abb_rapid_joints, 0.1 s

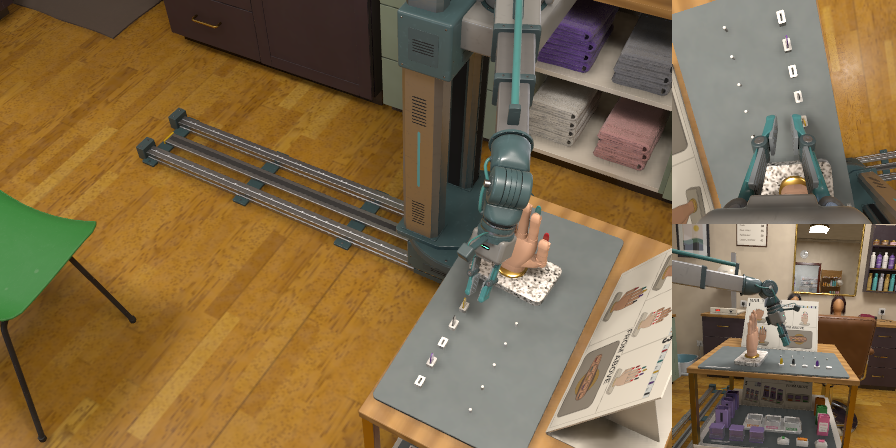R joints 67 83 111 114 -11 -63 -144, 307 -714 887, -2 -38 -92, -99 17 -4, 17. Torso joints 694. Base. Camera 652 -1618 2165, -40 53 -75, 84 53 -7
MoveAbsJ [67.2,82.8,111.0,113.6,-11.0,-62.7,-143.9], vmax, fine, tool0;
g_MoveTo 17.0;
Set_torso [693.6];
Set_base [0.0,0.0,0.0];

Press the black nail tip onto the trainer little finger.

MoveAbsJ [70.5,79.2,115.0,117.6,-9.2,-55.8,-157.3], vmax, fine, tool0;
Set_base [-0.1,0.0,0.0];
